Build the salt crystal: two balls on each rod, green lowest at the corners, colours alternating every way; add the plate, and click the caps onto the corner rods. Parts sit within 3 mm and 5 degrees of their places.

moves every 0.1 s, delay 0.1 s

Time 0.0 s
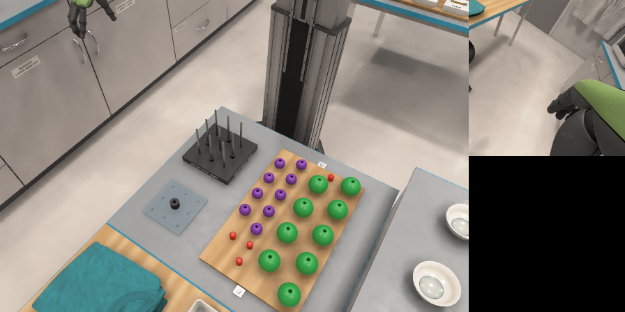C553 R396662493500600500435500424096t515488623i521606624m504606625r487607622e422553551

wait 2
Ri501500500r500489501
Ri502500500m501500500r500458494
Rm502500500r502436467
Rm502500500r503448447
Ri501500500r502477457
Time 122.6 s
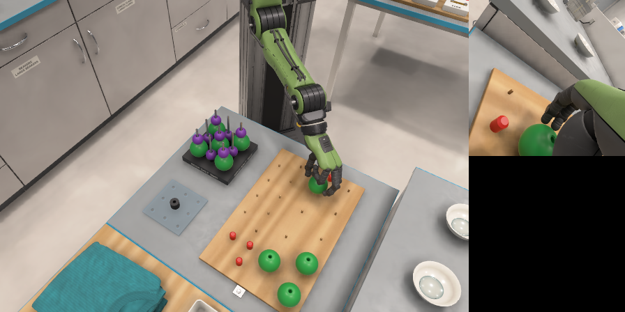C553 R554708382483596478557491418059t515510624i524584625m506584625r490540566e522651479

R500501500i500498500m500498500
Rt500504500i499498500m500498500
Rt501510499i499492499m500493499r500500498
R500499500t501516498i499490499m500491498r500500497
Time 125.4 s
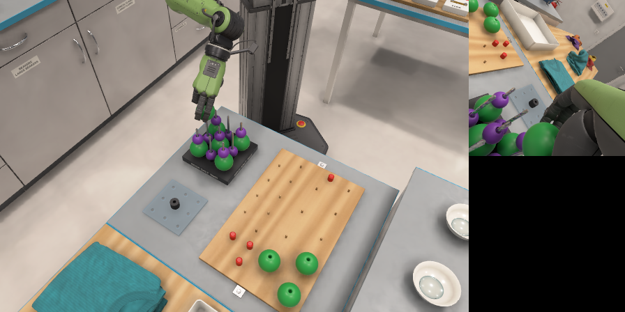C553 R479678420473596497478491403044t515517624i524577626m506576625r490543556e450630504

R500501501500499500500
R500503501500498500500
R500504501500497501500
R501504500500496501500
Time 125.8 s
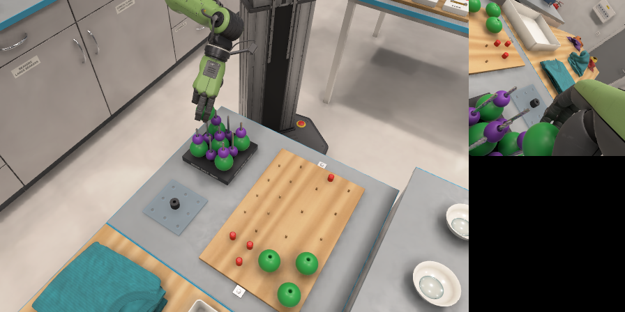C553 R479679420473596497480491402044t515517624i524577626m506576625r490543556e450630504

R501505500500496500500
R500505500500497500500
R500505501500497500500
R501506501500495500500
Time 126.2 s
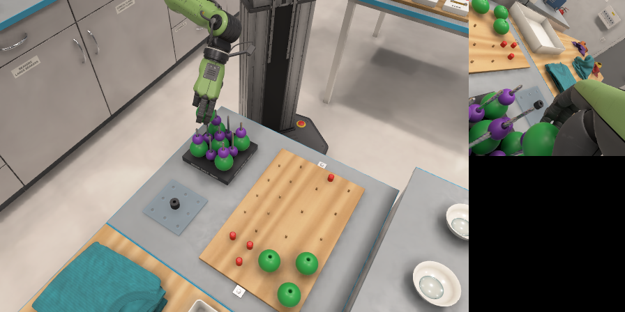C553 R479681420473596496485491401044t515517624i524577626m506576625r490543556e450629505

R500510501500493500500
R500514501500492500500
R500517501500491500500
R500519501500490500500
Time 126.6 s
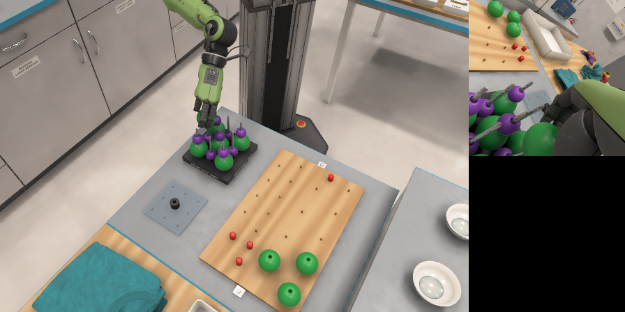C553 R479686420474596493496491400044t515517624i524577626m506576625r490543556e449629507

R500519501500491500500
R500517501500493500500t500514498i500493499m500494499
R500510501500496500500t500505500i500497500m500498500
Rt500499500i500501500m500501500
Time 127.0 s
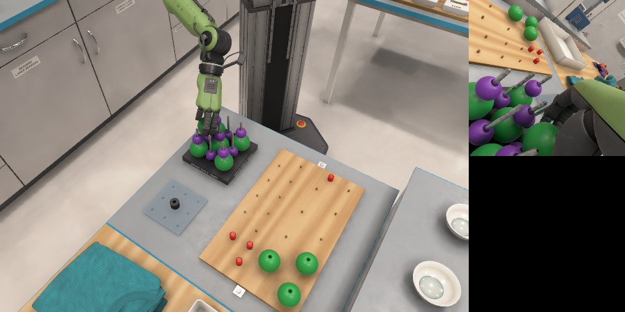C553 R479693420474596490507492401045t515517624i524577626m506576625r490543556e450630510

Rt500498500i499502500m500502500
Rt500497500i500503500m500503500
Rt500496500i500503500m500504500
Ri500503500
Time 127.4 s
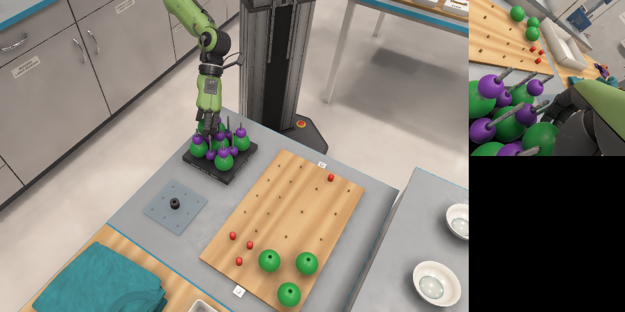C553 R479694420475596490508492401050t515514625i524580626m506579625r490543556e450630510

Rm500504500
hold
hold
hold
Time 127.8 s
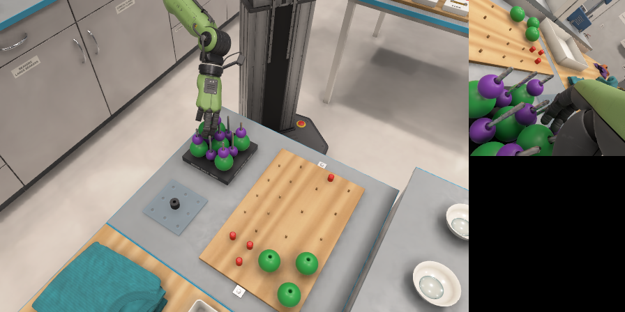C553 R479694420475596490508492401055t515512625i524582626m506581625r490543556e450630510

hold
R500492499500504500500
R500481499500508500500
R500471499500513500500m500499500r500499503
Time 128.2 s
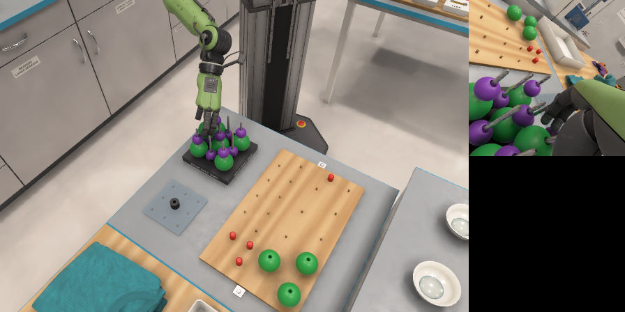C553 R479691420474596491504492400056t515512625i524582626m506583625r490543556e450630510

R501466500499516500500i500499500r500498506
R501466500499514501500t500501500r500497507
R501472500499509502500r500499506
R500483500499504502500r500500504
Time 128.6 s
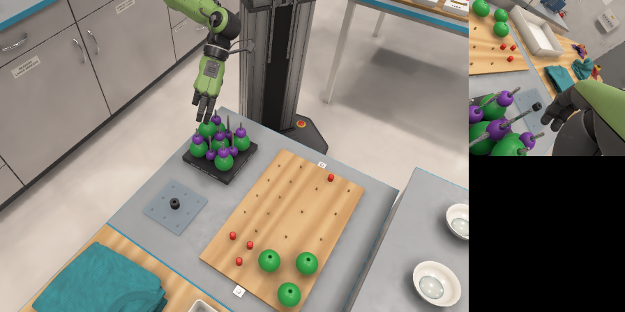C553 R479678420472596495485490402055t515512625i524582626m506582625r490540562e448627505

Rr500500503
hold
hold
B500500501
B500500508
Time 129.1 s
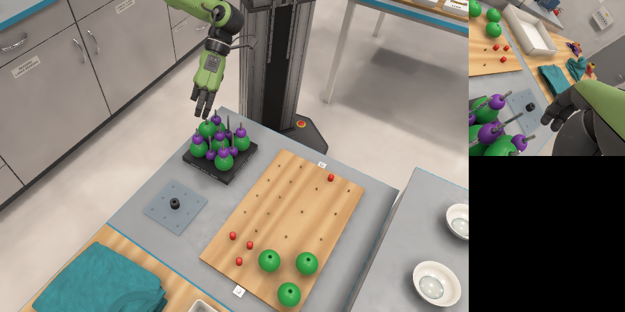C553 R479675420471596495483489402054t515512625i524582626m506582625r490540566e448627503

B500500521
R501500499 B500500537
B500500550
R502500499 B500500561
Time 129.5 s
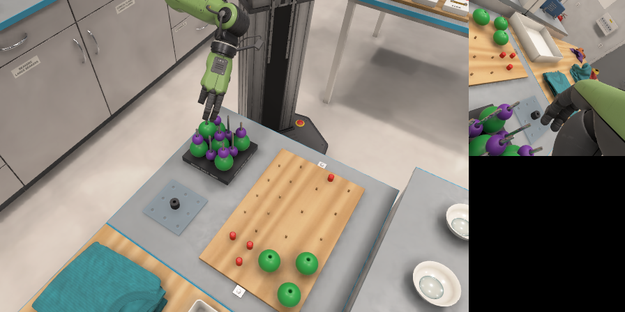C553 R486675417471596493489489401054t515512625i524582626m506582625r490540566e450627498

B500500569
B500500574
R501500500 B500500574
B500500572
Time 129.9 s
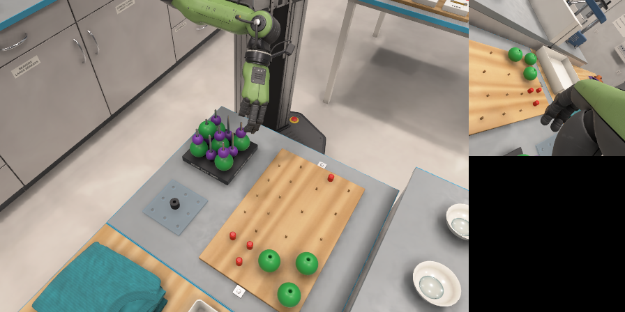C553 R512675407473596488508489401054t515512625i524582626m506582625r490540566e461627479

B500500566
B500500558
B500500546
B500500533
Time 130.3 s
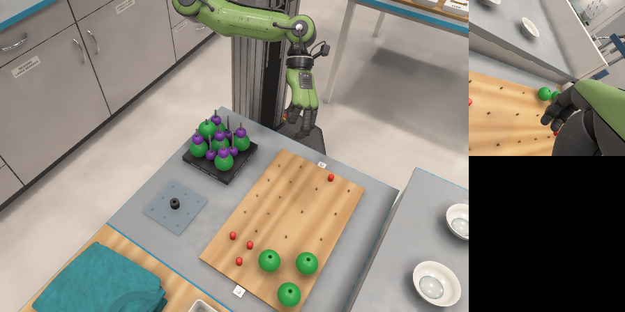C553 R536675402476596483526489404054t515512625i524582626m506582625r490540566e475627464

R499500501 B500500518
B503500505
R498500500 B512500499
B524500499
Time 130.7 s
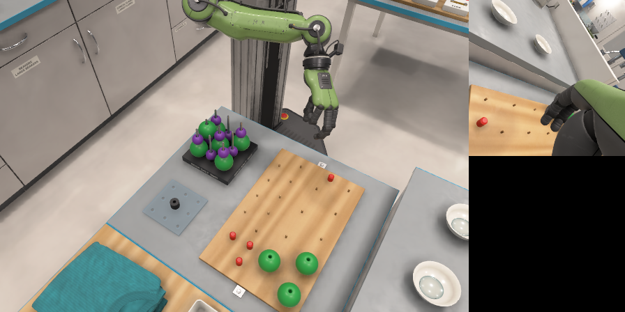C553 R548675402477596481534489406054t515512625i524582626m506582625r490540566e480627459

R502501498 B536500500
B547500500
B555500500
B561500500
